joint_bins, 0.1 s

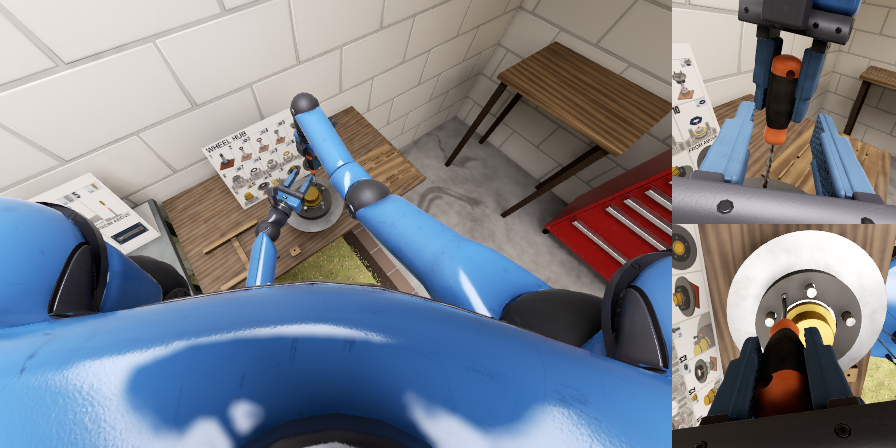R joints -33 52 46 0 -98 -107, 607 129 268, 1 0 -100, -64 -77 0, 33. L joints 4 -17 107 91 -24 89, 534 156 279, 94 -35 -1, -35 -94 0, 46. Torso joints 823. Base. Camera 89 5 917, 40 3 -92, 8 -100 0

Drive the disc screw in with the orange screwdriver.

128 128 129 128 127 128 0 128 128 128 128 128 128 125 128 128 128 128
